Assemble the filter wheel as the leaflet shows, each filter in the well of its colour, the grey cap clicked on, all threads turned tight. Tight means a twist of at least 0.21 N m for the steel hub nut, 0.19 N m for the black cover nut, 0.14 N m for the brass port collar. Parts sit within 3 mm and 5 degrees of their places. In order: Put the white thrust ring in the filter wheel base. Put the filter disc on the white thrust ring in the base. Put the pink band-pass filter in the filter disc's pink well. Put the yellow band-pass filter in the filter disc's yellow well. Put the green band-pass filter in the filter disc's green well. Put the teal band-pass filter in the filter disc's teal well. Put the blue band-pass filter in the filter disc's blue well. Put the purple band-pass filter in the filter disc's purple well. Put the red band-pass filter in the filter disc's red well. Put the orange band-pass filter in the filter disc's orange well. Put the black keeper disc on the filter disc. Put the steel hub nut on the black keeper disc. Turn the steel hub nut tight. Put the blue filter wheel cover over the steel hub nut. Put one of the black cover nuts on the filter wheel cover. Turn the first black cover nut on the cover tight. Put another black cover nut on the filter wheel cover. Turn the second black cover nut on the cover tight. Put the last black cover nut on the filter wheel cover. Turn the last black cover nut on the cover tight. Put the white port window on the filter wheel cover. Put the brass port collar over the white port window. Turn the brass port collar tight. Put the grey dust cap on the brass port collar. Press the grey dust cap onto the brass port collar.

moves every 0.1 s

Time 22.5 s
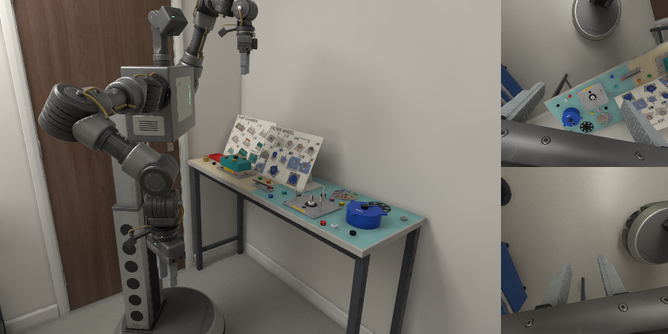C518 R450639429500600500433500574039e400531431 L498514569500600500509500600110e457444632

B573497474
B570498476
R499500500 B567498478
B563498478
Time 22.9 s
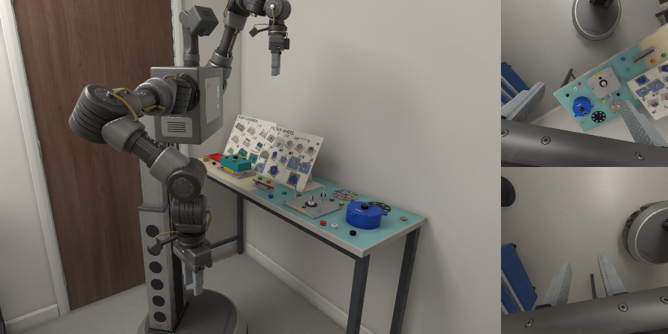C518 R467640422500600500439500579039e417531428 L526514559500600500516500599110e489444624

B559498479
B553498482
L498499501 B547499484
B540499487
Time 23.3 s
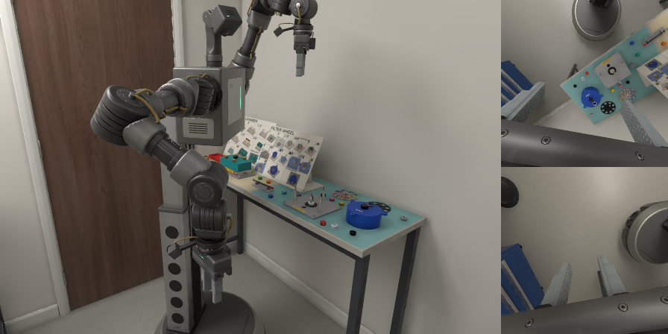C518 R479640416500600500443500582039e430531424 L546514549500600500522500598110e514444616

R500499501 B533499490
L497499502 B526499491
R499499501 B517499495
B509499497
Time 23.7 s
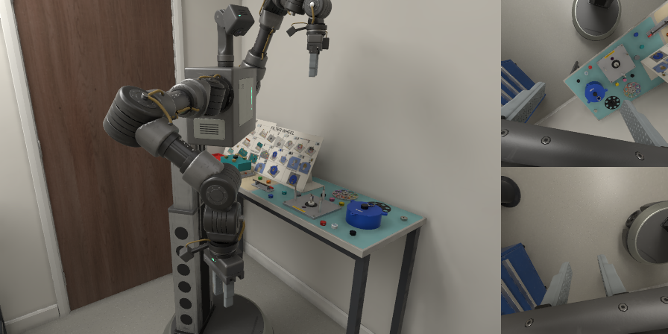C518 R485640413500600500445500584039e437531422 L555514545500600500524500597110e526444612

hold
hold
hold
hold
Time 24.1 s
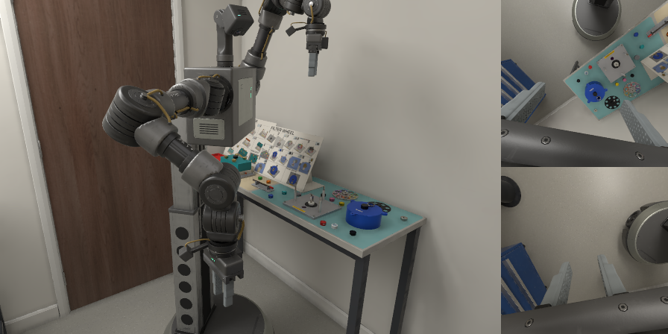C518 R484639413500600500445500584039e438531422 L554514545500600500524500597110e526444612

hold
hold
hold
hold
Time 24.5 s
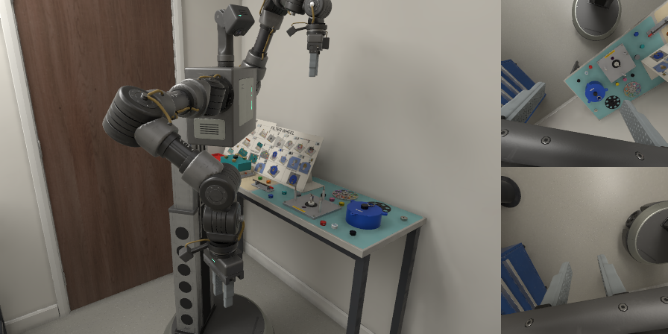C518 R484640413500600500445500584039e438531422 L554514545500600500524500597110e526444612

hold
L504508506500496500460 B500500500
L510518513500492500460
L517531522500486500460
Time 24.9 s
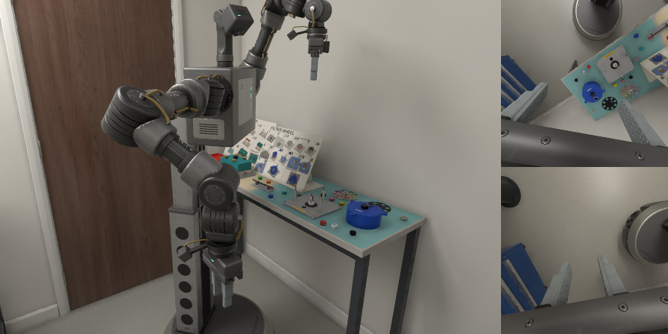C518 R484640413500600500445500584039e438531422 L556519548500600500518500598096e529444613

L522539528500482500460
L525543532500480500460
L525544533500479500469
L524545532500479500500
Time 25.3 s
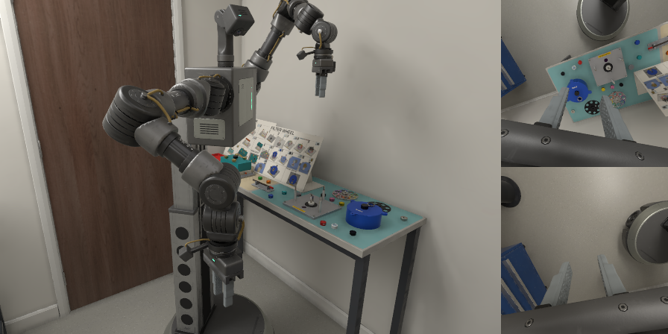C518 R484639413500600500445500584039e438531422 L565535560500600500491500600044e543449622

L524546532500479500500
L525546532500479500500
L525545532500479500500
L525545532500479500500
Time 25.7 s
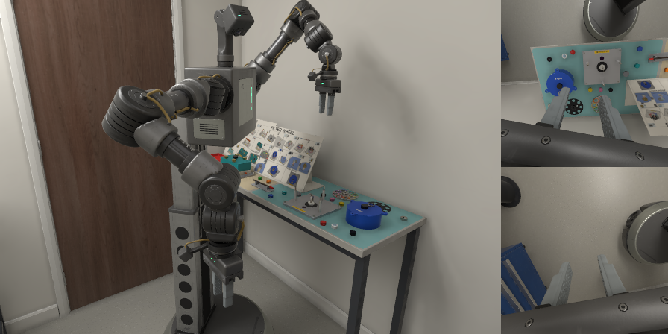C518 R484640413500600500445500584039e438531422 L575553572499600500463500593044e556457630

L524544532500479499500
L524544532500479499500
L524545532500479500500e532533522
L524545531500480500500e535541526
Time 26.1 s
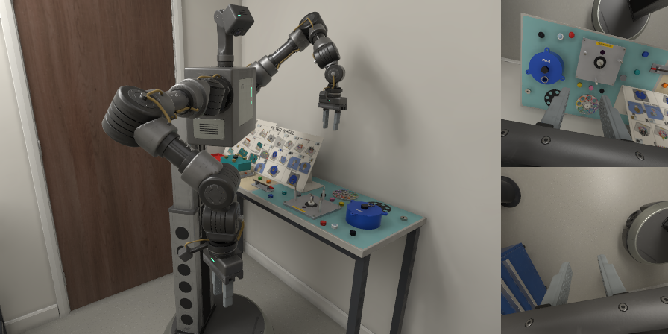C518 R484640413500600500445500584039e438531422 L584571584499600500439500579044e568467637

L525545532500480500500e534545528
L525546533500479499500e530547529
L525545533500479499500e525546528
L524546532500479500500e521545526
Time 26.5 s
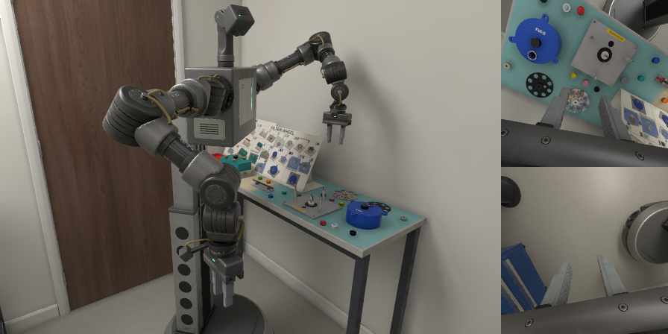C518 R484639413500600500445500584039e438531422 L593588597500600500419500559044e580485648

L525545532500479500500e518548527
L524545532500479500500e514546526
L524545532500479499500e510543523
L525545532500479499500e507543523
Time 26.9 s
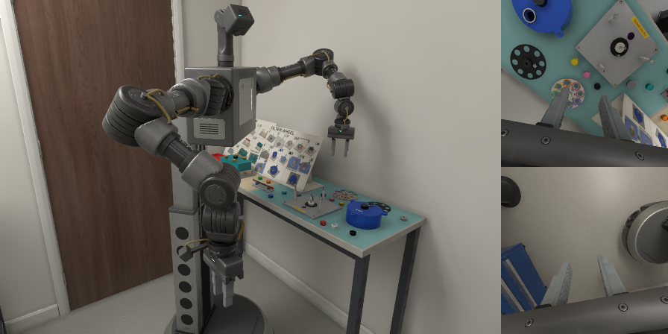C518 R484640413500600500445500584039e438531422 L603606609500600500406500534044e586503658

L524545532500479500500e505543523
L524544532500479500500
L524545532500479499500
L524546531500479499500
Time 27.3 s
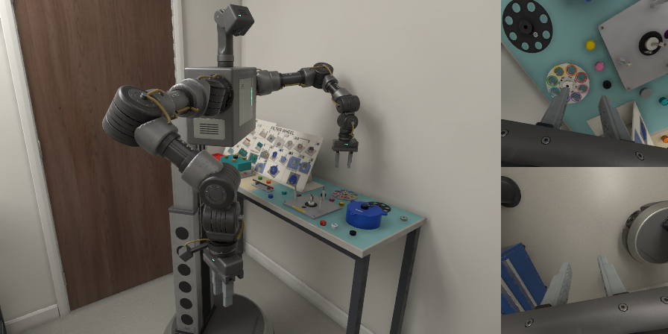C518 R484639413500600500445500584039e438531422 L612624622500600500400500506044e587518666

L524546530500479499500e500537511
L521548527500480500500e499544508
L517548522500481500500e499541502
L510543514500485500500e499535498
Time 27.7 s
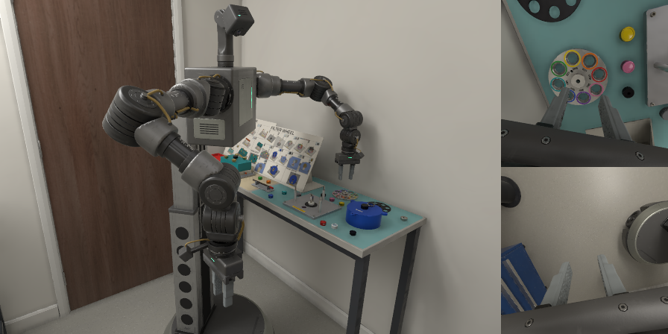C518 R484639413500600500445500584039e438531422 L619642632499600500402499479044e587534669

L506531505500491499500
L501517500500496499500
hold
hold
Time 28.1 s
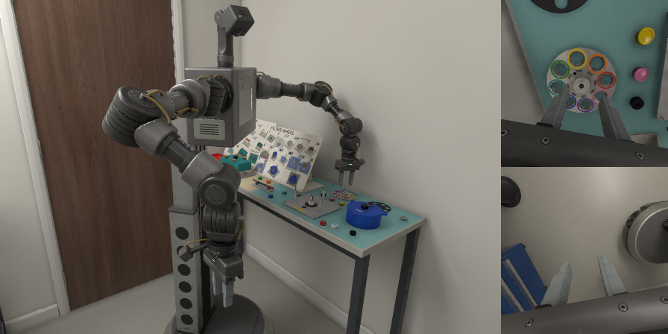C518 R484640413500600500445500584039e437531422 L620649633500600500404500474044e587541667

hold
hold
L503507501500498500500
L504514501500497500500
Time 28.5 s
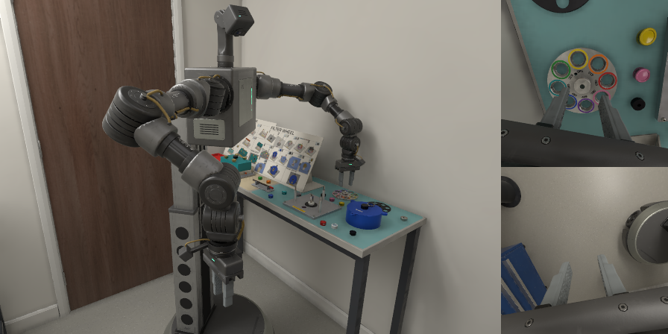C518 R484639413500600500445500584039e437531422 L621650633500600500404500472044e587541667

L503521501500497500500
L502523500
L501522500
L501518500
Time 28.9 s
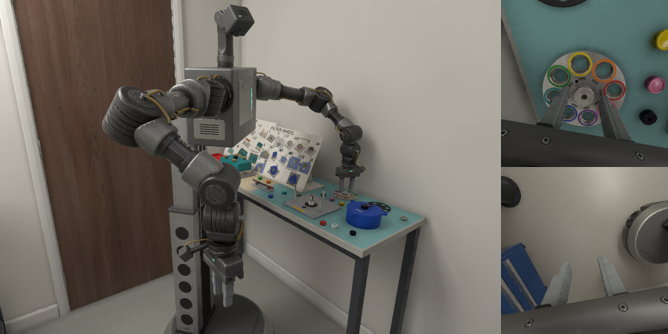C518 R484639413500600500445500584039e437532422 L621658633500600500404500471044e587547664

L500510501
hold
hold
L500500500500500500478
L500500500
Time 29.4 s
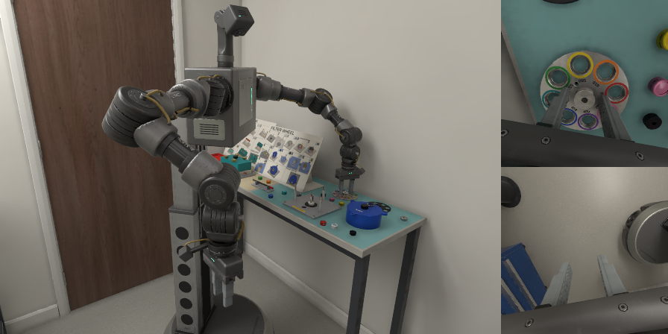C518 R484639413500600500445500584039e437532422 L621660633500600500404500471044e587549663

hold
hold
hold
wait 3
L500490500500499500500
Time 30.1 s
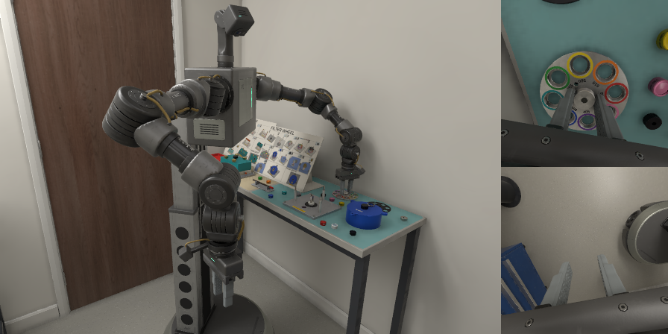C518 R484640413500600500445500584039e437532422 L621660633500600500404500471030e587549663

L500480500500497500500
L500469500500491500500
L499465500500485500500
L498462499500481500500
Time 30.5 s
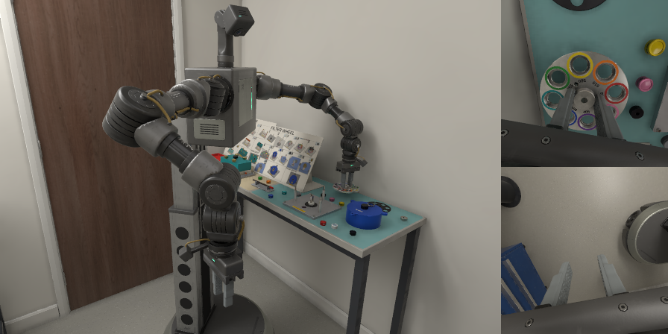C518 R484639413500600500445500584039e437532422 L621649633500600500410500457030e587543667

L497462498500479500500
L494463496500479500500
L490465493500479500500
L482473488500480500500
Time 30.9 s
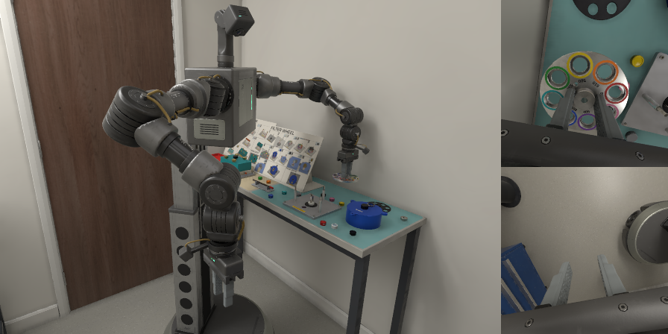C518 R484639413500600500445500584039e437532422 L618635631501600500425500434030e586536672

L476482484500480500500
L471492481500480501500e499497501
L470497479500479501500e501500496
L469501478500479500500
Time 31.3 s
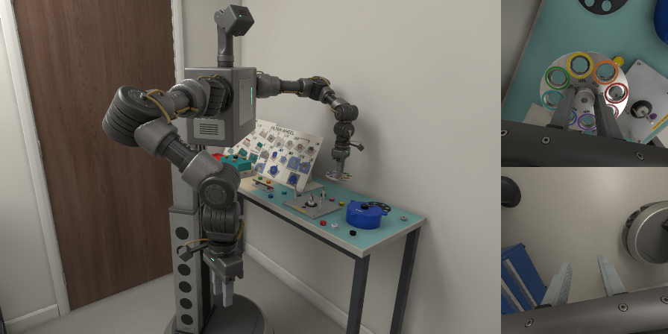C518 R484639413500600500445500584039e438531422 L608632623500600500446500416030e586534673

L469501478500479500500
L469502479500480500500
L469501478499479500500
L468502479499479501500
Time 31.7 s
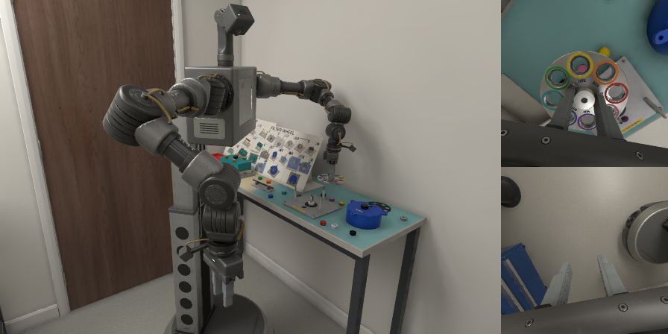C518 R484640413500600500445500584039e438531422 L596633615501600500471500404030e587537669

L468502479500479501500
L470501478500480500500e506502479
L469501478500480500500e507496475
L469501478500479500500e506498473
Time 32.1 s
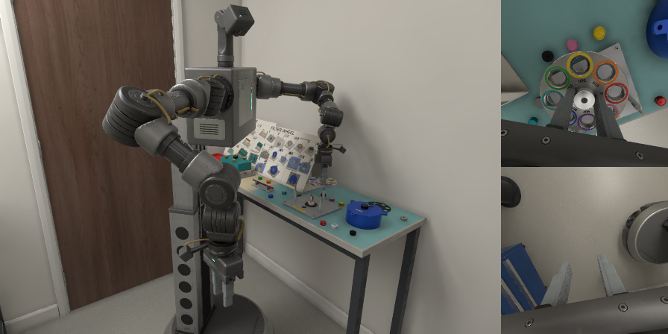C518 R484639413500600500445500584039e438531422 L584634606501600500498500400030e589539662

L469501479500479501500e505502474
L470506480500480501500
L474512483500481500500
L483516488500486500500
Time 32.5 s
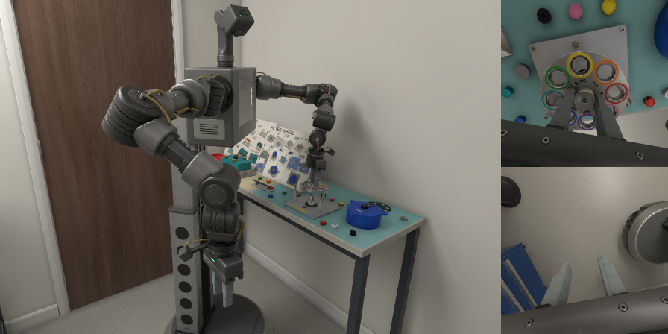C518 R484639413500600500445500584039e438531422 L573637599500600500524500403030e590542652

L491518494500492500500
L497512499
hold
L500500501
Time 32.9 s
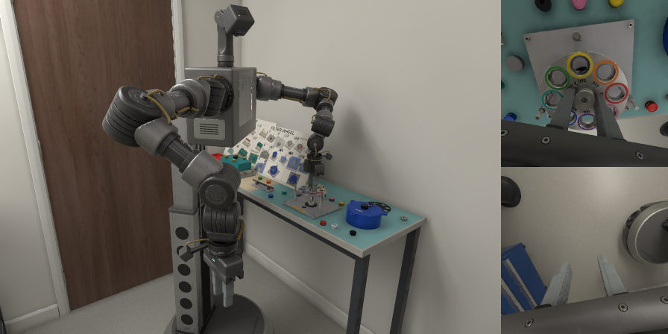C518 R484639413500600500445500584039e438531422 L572641598500600500529500404030e590546649

hold
hold
L500500500
L500502501
L500505502
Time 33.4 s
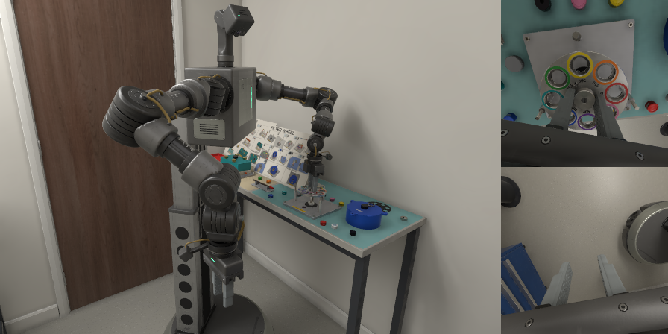C518 R484640413500600500445500584039e438531422 L572641598500600500528500404030e590547650

L500506501
L500506500
L500505500
L500505500
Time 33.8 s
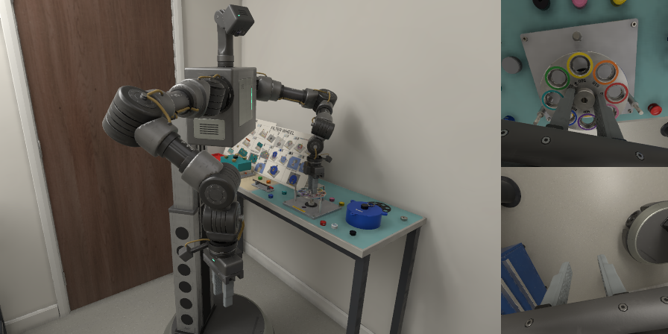C518 R484639413500600500445500584039e438531422 L572644598500600500528500404030e589549650

L500505500
L500506501
L499506501
L500506500
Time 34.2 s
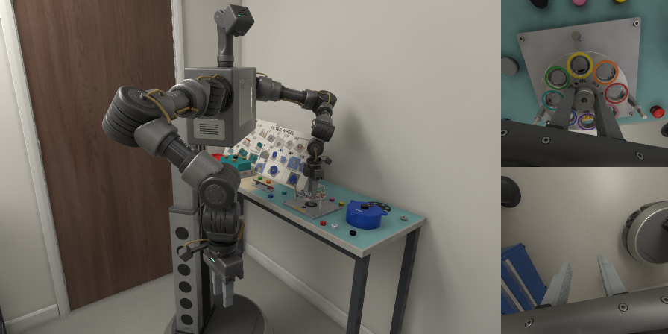C518 R484640413500600500445500584039e438531422 L572646598500600500528500404030e589550650

L500506500
L500505500
L500505501
L500506501
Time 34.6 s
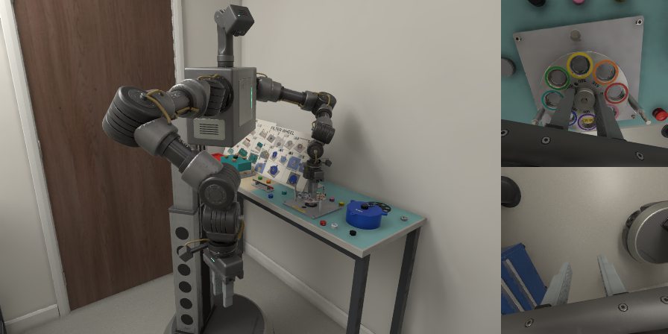C518 R484640413500600500445500584039e438531422 L572649598500600500528500404030e589552650

L500506501
L500506501
L500506501
L500506501
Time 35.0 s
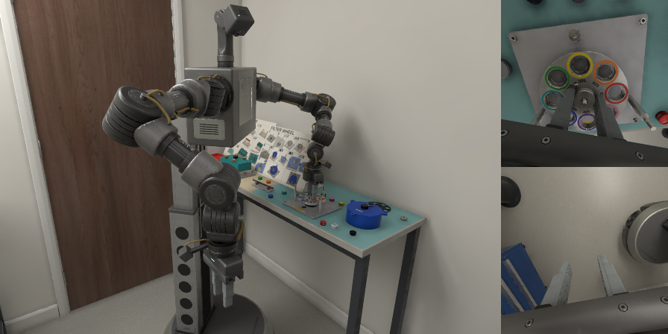C518 R484640413500600500445500584039e438531422 L572651598500600500528500404030e588554650

L500506501
L500506501
L500506501
L500504501
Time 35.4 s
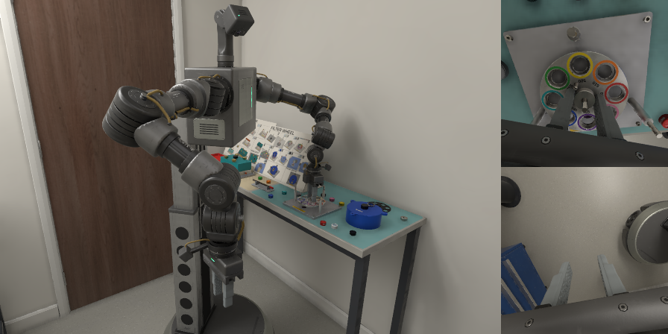C518 R484640413500600500445500584039e438531422 L572654598500600500528500404030e588556650

hold
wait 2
L500500501500500500510
L500500501500500500504
hold
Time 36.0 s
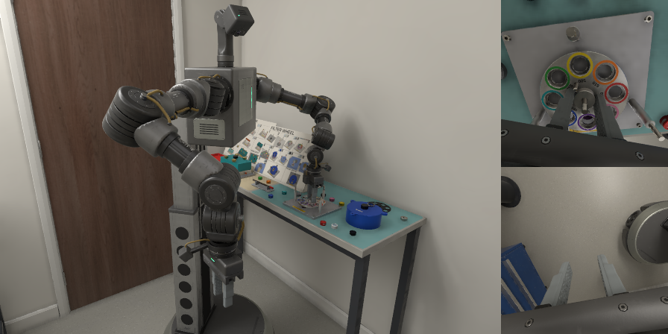C518 R484640413500600500445500584039e438531422 L572654598500600500528500404030e587556650

hold
L500494500
L500484500
L503474501
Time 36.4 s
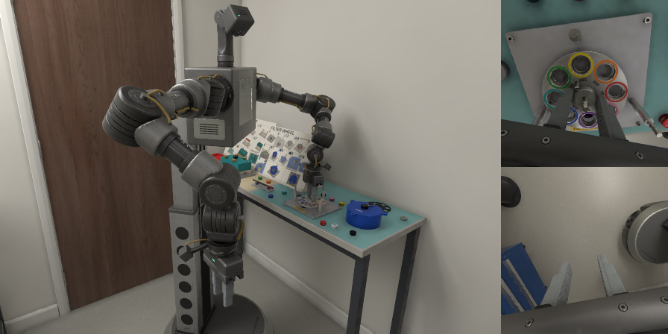C518 R484639413500600500445500584039e438531422 L572652598500600500528500404034e588555650

L507468503e506473507
L513469507500500500505e505471510
L520474511
L529482517
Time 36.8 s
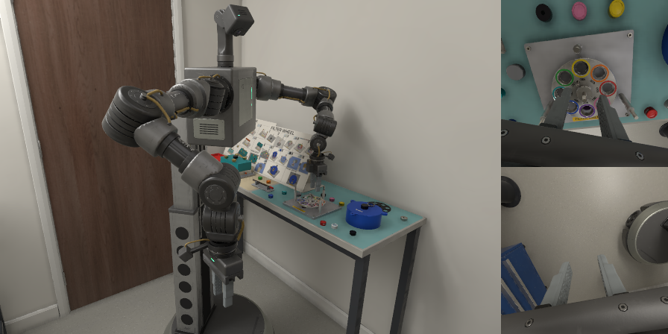C518 R484640413500600500445500584039e438531422 L576641601500600500528500404039e589545653

L538487523
L542492528
L543496529
L538507526
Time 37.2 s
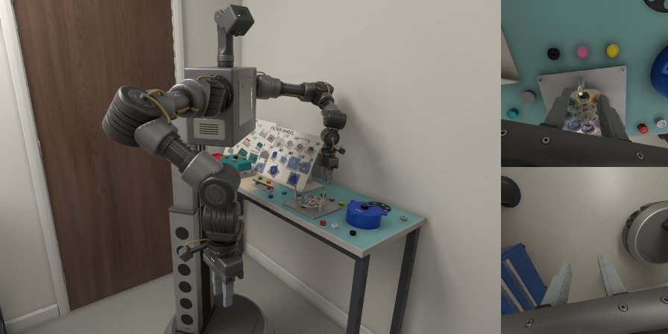C518 R484639413500600500445500584039e438531422 L592637611500600500528500404039e588540664

L529522520
L518532513
L509531506
L503523501
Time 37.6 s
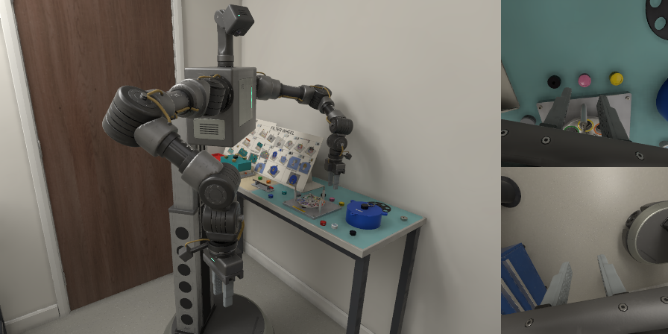C518 R484639413500600500445500584039e438531422 L600647616500600500528500404039e586545666

hold
hold
hold
hold
